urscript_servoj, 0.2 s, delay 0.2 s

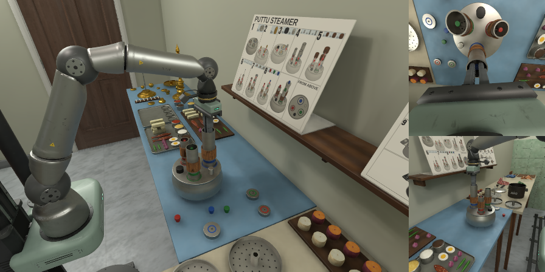R joints -15 24 -18 82 8 76 -14, 581 16 1100, 0 0 -100, -18 98 0, 8. Torso joints 493. Base. Camera 320 -647 1510, 30 80 -52, 93 -37 -4
servoj([-0.2563, 0.4160, -0.3190, 1.4261, 0.1326, 1.3180, -0.2518])
rq_move(236)
set_torso([0.493])
set_base([0.000, 0.000, 0.0000])

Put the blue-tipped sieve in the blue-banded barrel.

rq_move(201)
